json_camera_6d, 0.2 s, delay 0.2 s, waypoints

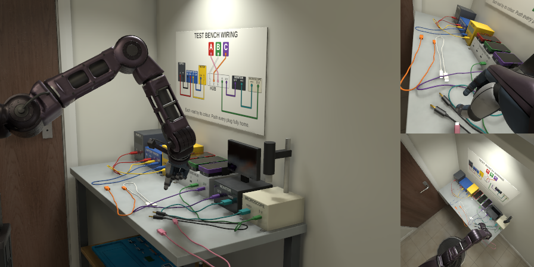R -97 153 1380, -31 92 24, 20 -18 96, 10, tips 12 23 104, 13 55 105, 5 37 62, -8 34 55, -18 33 50. Base. Camera 523, 0 -98 -19
{"arm": {"position": [-0.097, 0.153, 1.380], "rotation": [-0.931, -0.342, 0.125, 0.196, -0.183, 0.963], "gripper": 0.010, "thumb": [0.012, 0.023, 0.104], "index": [0.013, 0.055, 0.105], "middle": [0.005, 0.037, 0.062], "ring": [-0.008, 0.034, 0.055], "little": [-0.018, 0.033, 0.050]}, "base": [0.000, 0.000, 0.000]}

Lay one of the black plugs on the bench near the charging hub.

{"arm": {"position": [-0.097, 0.173, 1.384], "rotation": [-0.931, -0.342, 0.125, 0.196, -0.183, 0.963], "gripper": 0.011, "thumb": [0.013, 0.023, 0.104], "index": [0.012, 0.054, 0.105], "middle": [0.005, 0.037, 0.061], "ring": [-0.008, 0.033, 0.055], "little": [-0.018, 0.033, 0.050]}, "base": [0.000, 0.000, 0.000]}
